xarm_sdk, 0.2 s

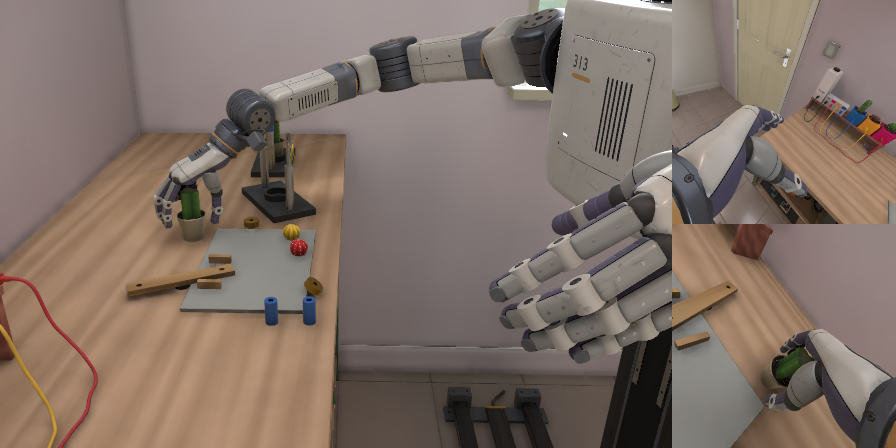R 646 -407 39, 13 2 -99, 98 17 13, 72, tips 15 4 125, 24 90 126, 6 91 125, -10 40 67, -21 39 60. L 431 368 325, 53 -58 -62, -73 -68 1, 96, tips 15 12 123, 21 -106 124, 4 -106 125, -13 -107 122, -28 -104 102. Base. Camera 650 683 513, -22 -88 -42, -97 25 0
right.set_servo_cartesian([646.1, -406.5, 38.8, 172.6, 0.1, 100.1])
right.set_gripper_position(633)
right.move_thumb(15.0, 3.8, 124.6)
right.move_index(23.7, 90.1, 125.5)
right.move_middle(6.1, 90.6, 125.4)
right.move_ring(-9.7, 40.5, 66.6)
right.move_little(-21.5, 38.9, 59.9)
left.set_servo_cartesian([431.2, 367.5, 325.4, 179.1, -51.8, -46.4])
left.set_gripper_position(850)
left.move_thumb(15.0, 12.0, 123.1)
left.move_index(21.1, -105.7, 124.2)
left.move_middle(4.0, -106.2, 125.3)
left.move_ring(-12.6, -106.9, 121.5)
left.move_little(-28.2, -104.4, 102.2)
base.move(0.0, 0.0, 0.0)

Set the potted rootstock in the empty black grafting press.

right.set_servo_cartesian([646.1, -406.6, 39.0, 172.6, 0.1, 100.1])
right.set_gripper_position(559)
right.move_thumb(15.0, 7.8, 124.6)
right.move_index(23.7, 86.1, 125.5)
right.move_middle(6.1, 85.6, 125.4)
right.move_ring(-9.7, 40.5, 66.7)
right.move_little(-21.3, 38.9, 60.0)
left.set_servo_cartesian([431.3, 367.4, 325.4, 179.1, -51.8, -46.4])
base.move(0.0, -0.1, 0.0)
